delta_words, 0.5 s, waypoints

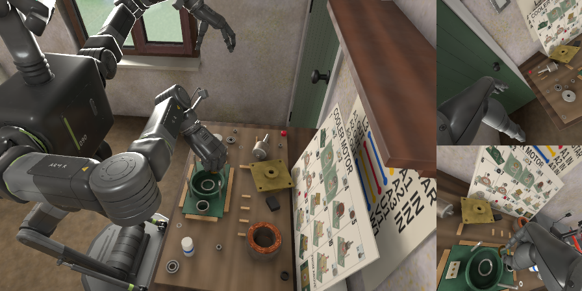R -32 611 531, 0 100 -1, 82 -1 -57, 4, tips 15 33 125, 16 60 126, 7 44 67, -10 41 60, -21 41 54. L -27 441 928, 0 100 0, -99 0 15, 96, tips 15 12 123, 21 -106 124, 4 -106 125, -13 -107 122, -28 -104 102. Base. Camera 744, -2 70 71, 100 3 0

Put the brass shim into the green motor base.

R left 23 down 73 away 12 ccw 11 tipleft 1 close 4t501509498i502490497m500501498r500501499l500501498 L near 1 tipaway 0 B500500500
